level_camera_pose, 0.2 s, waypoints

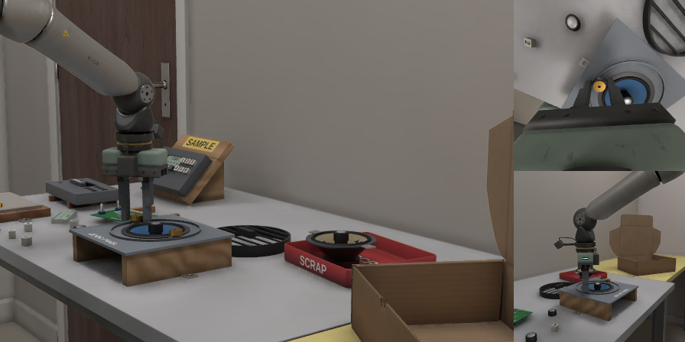R -222 331 1545, 0 100 0, 97 0 -24, 31. Camera 408, 0 16 99, 100 0 0
R445583636500600500597500476031

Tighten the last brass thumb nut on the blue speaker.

R445583636500600500600500505031
